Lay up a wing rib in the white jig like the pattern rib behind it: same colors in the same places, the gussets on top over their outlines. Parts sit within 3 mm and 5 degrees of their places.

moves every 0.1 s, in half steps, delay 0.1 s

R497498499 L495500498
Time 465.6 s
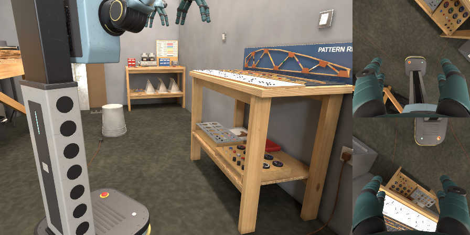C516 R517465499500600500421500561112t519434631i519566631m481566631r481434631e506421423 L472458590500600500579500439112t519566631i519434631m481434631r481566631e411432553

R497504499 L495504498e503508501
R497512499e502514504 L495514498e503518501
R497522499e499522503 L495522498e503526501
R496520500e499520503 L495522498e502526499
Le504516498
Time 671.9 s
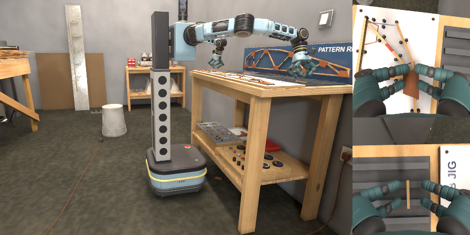C516 R663529532507594466403499478033t519476610i519525610m481525610r481475609e584465543 L582528728486591539594499535007t519512606i519489605m481482609r481518609e535460757

hold
L496500502
hold
hold
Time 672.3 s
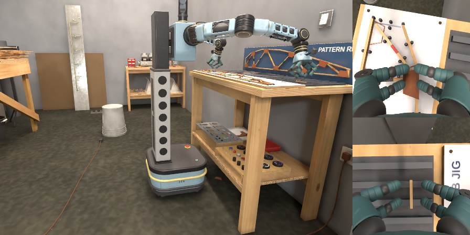C516 R665529533508594466403500477033t519476610i519525610m481525610r481475609e585466544 L580528729483591538592500540007t519512606i519489605m481482609r481518609e534460758

hold
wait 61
R496504502t500511500i500489500m500489500r500512500 L497506504497500499500
R496510500 L497512506496498497500
R497514499t500509499i500488499m500488499r500512499 L497516506496498497500
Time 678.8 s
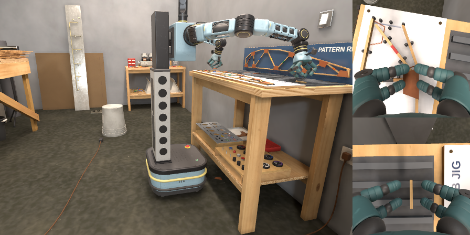C516 R665529533508594466403500477030t519477610i519523610m481523610r481477609e584466544 L580528729483591538592500539007t519512606i519489605m481482609r481518609e534460758

R497514499502500499500t500502498i500496498m500496498r500503498 L496514505
R498514501t500503500i500497500m500497500r500503500 L496512502
R496512502t500502499i500498499m500498499r500502499 L498510501
R496508502t500504498i500495497m500495497r500505497 L498508501
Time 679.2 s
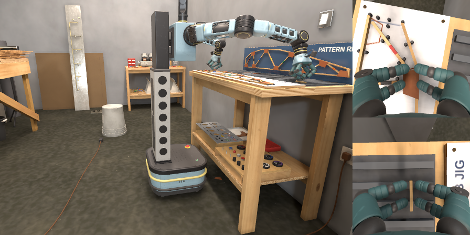C516 R665532532508594467403500477011t519486609i519513609m481513609r481486608e585467544 L580531730484592537592500540007t519512606i519489605m481482609r481518609e533461759

R496506502t500501499i500498499m500498499r500501499
Rt500500501i500500501m500500501r500500501
hold
hold
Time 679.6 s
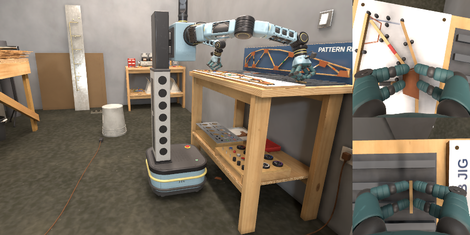C516 R664534533508594467403500477006t519489608i519511608m481511608r481489607e585467544 L580532730484592537592500540007t519512606i519489605m481482609r481518609e533462759

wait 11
Rt500505500i500495500m500495500r500505500
R498500501 Lt500503501i500496502m500504497r500496497
Rt500505500i500495500m500495500 Lt500509502i500490503m500498499r500503499
Rt500504500i500495500m500495500r500505500 Lt500512503i500487504m500494500r500506500
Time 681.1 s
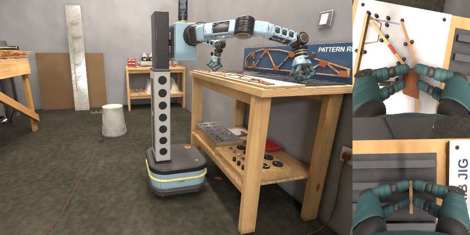C516 R664534533508594467403500477001t519491609i519509609m481509609r481491609e585467544 L580532730484592536592500540007t519513607i519489605m481482609r481518609e533462759

Rt500502499i500498499m500498499r500502499 L497494499i500489503m500493501r500507501
Ri500497498m500497498r500503498 L498488501
R497498499 L501480502500504500500
R497496499t500502499i500497498r500503498 L507476505500508500500m500499500r500501500
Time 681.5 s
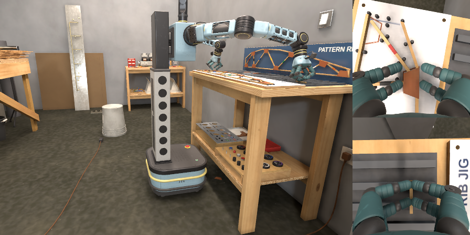C516 R665534533508594467403500477000t519494609i519507609m481506609r481493609e585467544 L580531730484592537592500540031t519524609i519477609m481476609r481524609e533461759

R497488499 L519476510500516500500
R495480503 L529482516500522500500
R491472514500496500500 L539488522500530500500
R483466527500492500500 L545494526500536500500e510492493
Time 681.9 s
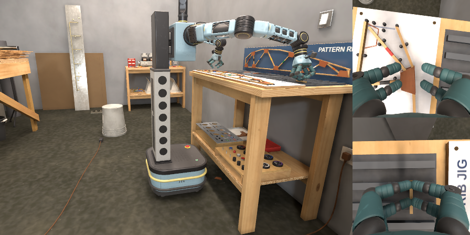C516 R664533532508594467403500477000t519494609i519506609m481506609r481493609e585467544 L583527731486592538594500533032t519524609i519476609m481475609r481525609e533460758

R467470554500484500500e481476476 L550498526502538499500
R453476582500476500500 L552498525502540499500
R439486610500468500500i500498498 L553498526501542497500
R428494629500464500500 L553500526501542497500
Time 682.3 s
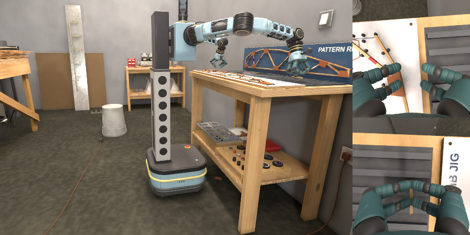C516 R661528540511594467405501469000t519494609i519506609m481506609r481493609e581463539 L591527735494592540599501513033t519524610i519476609m481475609r481525609e534459757

R421496640501460502500 L553500526501542497500
R419498645501458502500t500501498 L552500525501540497500
R419500645501458502500e503488505 L552498525501540497500
R419500645501458502500t500501499 L552498525502540499500
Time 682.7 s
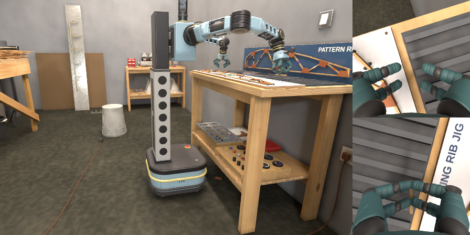C516 R649527562518594470414501449000t519494609i519507609m481506609r481493609e577462535 L601527739504592540599501490033t519524610i519476609m481475609r481525609e535459757

R417500646502458504500 L553498524502542499500
R417500646502458504500 L552500522501542497500
R417500646502458504500t500501499i500499499 L552500522501542497500
R417500646501458502500e542478562 L551500523501540497500
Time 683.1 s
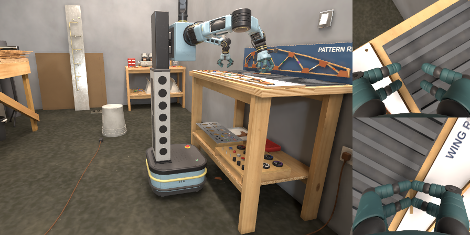C516 R636527586525594475428500430000t519494609i519506609m481506609r481493609e579460538 L610527743513591539594501467033t519524610i519476609m481475609r481525609e536460756

R417500646501458502500e546476573 L552498522501540497500
R415500647501458502500e548478586 L552498522501540497500
R415500647501458502500e547482597 L552498520501542497500
R414502648501458502500e545486605 L551500518501542497500
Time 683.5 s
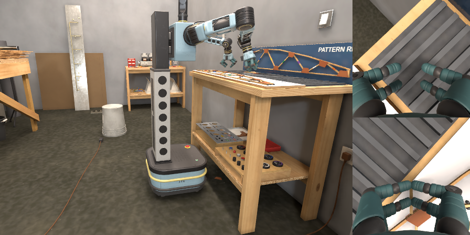C516 R623527610530593481447500415000t519494608i519507609m481506609r481493609e587456549 L619527747522591535584501446033t519524610i519476609m481475609r481525609e537460756

R414502648503458501500e539488615 L551498518501542497500
R415500650504458503500 L551498518499540498500
R415500650504456503500 L551498518499540498500
R414500648501456502500 L549498519501540497500
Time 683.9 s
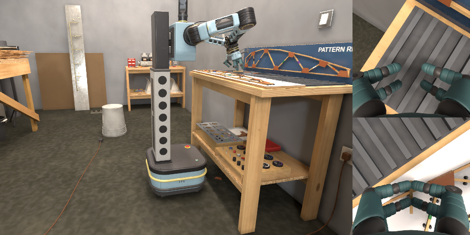C516 R610527635534593488468500405000t519494608i519507609m481506609r481493609e593454568 L628527750529591529569501428033t519524610i519476609m481475609r481525609e539462755

R412500649501456502500 L550498517501542497500
R411500647503458501500 L548498518501542497500
R412500649503458501500 L550498517501540497500
R413502646503458501500 L549500515501540497500
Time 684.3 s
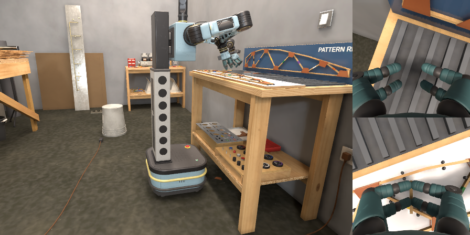C516 R596527660535594496492499400000t519494608i519507609m481506609r481493609e595454591 L637527753535591521551500414033t519524610i519476609m481475609r481525609e542464753

R416502636503460501500 L544500515501536497500
R425502619503464501500 L538500512501534497500
R442502590503472501500 L529500507501526497500
R459500563503480501500 L520500503501518497500
